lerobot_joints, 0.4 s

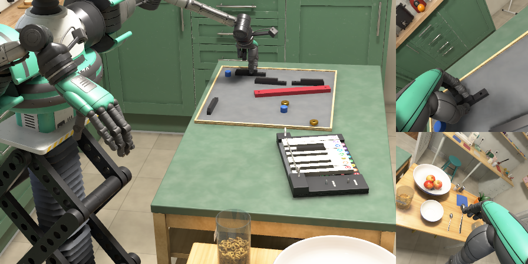R joints 55 94 -23 127 -92 80 -145, 402 -332 339, 1 0 -100, 100 1 1, 96, tips 15 -12 123, 21 106 124, 4 106 125, -13 107 122, -28 104 102. L joints 94 100 -118 71 57 -59 95, 230 797 31, 0 1 -100, 26 -97 0, 6, tips 15 -36 124, 24 -57 126, 6 -57 125, -10 -40 60, -21 -40 54. Torso joints 301. Base. Camera 1086 -1215 915, -42 78 -46, 89 45 -4
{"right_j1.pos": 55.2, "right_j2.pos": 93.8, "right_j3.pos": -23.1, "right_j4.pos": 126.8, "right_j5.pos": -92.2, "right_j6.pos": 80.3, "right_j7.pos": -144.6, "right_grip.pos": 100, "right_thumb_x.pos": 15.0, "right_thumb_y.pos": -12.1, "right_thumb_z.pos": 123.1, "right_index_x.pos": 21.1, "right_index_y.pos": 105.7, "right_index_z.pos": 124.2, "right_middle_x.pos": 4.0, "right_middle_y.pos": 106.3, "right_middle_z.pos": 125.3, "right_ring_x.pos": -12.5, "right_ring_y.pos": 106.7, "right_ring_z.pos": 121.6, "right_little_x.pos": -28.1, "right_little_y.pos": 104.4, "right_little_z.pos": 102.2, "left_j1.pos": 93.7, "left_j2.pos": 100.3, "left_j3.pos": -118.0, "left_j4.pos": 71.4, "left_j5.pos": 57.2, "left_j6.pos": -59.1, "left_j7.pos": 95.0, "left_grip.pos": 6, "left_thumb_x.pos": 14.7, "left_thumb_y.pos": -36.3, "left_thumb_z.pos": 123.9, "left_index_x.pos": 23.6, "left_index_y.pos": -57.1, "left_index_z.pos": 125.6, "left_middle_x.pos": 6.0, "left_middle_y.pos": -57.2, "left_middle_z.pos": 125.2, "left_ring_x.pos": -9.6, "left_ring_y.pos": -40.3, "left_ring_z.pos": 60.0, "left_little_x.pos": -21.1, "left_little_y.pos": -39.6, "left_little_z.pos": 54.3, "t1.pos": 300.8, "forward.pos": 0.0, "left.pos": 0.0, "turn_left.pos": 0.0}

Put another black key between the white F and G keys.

{"right_j1.pos": 55.2, "right_j2.pos": 94.0, "right_j3.pos": -23.2, "right_j4.pos": 126.8, "right_j5.pos": -92.1, "right_j6.pos": 80.1, "right_j7.pos": -144.6, "right_grip.pos": 100, "right_thumb_x.pos": 14.9, "right_thumb_y.pos": -12.0, "right_thumb_z.pos": 123.1, "right_index_x.pos": 21.1, "right_index_y.pos": 105.6, "right_index_z.pos": 124.2, "right_middle_x.pos": 3.9, "right_middle_y.pos": 106.3, "right_middle_z.pos": 125.3, "right_ring_x.pos": -12.6, "right_ring_y.pos": 106.7, "right_ring_z.pos": 121.6, "right_little_x.pos": -28.1, "right_little_y.pos": 104.3, "right_little_z.pos": 102.2, "left_j1.pos": 94.6, "left_j2.pos": 105.6, "left_j3.pos": -110.0, "left_j4.pos": 79.9, "left_j5.pos": 53.4, "left_j6.pos": -64.7, "left_j7.pos": 89.4, "left_grip.pos": 0, "left_thumb_x.pos": 16.7, "left_thumb_y.pos": -52.3, "left_thumb_z.pos": 118.1, "left_index_x.pos": 22.0, "left_index_y.pos": -48.6, "left_index_z.pos": 122.6, "left_middle_x.pos": 5.7, "left_middle_y.pos": -50.1, "left_middle_z.pos": 121.6, "left_ring_x.pos": -10.1, "left_ring_y.pos": -41.6, "left_ring_z.pos": 56.8, "left_little_x.pos": -21.0, "left_little_y.pos": -40.5, "left_little_z.pos": 52.7, "t1.pos": 300.9, "forward.pos": 0.0, "left.pos": -0.1, "turn_left.pos": 0.0}
